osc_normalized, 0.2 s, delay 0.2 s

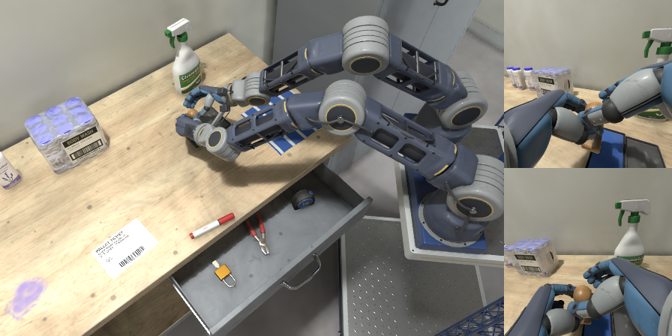R 916 -127 301, 66 47 -59, 56 -83 -3, 46, tips 12 10 104, 17 68 105, 4 68 105, -10 69 102. L 924 -121 266, 11 -76 -64, -99 -1 -16, 9, tips 12 -24 105, 21 -45 106, 6 -48 105, -8 -36 47. Camera 693 669 1240, 3 -55 -84, -100 -9 2

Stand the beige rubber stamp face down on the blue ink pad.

[-0.131, -0.090, 0.135, 0.000, 0.000, 0.000, -0.14, 0.000, 0.000, 0.000, 0.000, 0.000, 0.000, 0.000, 0.000, 0.000, 0.000, 0.000, 0.000, 0.002, -0.054, -0.063, -0.002, 0.066, -0.025, 1.00, 0.000, 0.000, 0.000, 0.000, 0.000, 0.000, 0.000, 0.000, 0.000, 0.000, 0.000, 0.000]
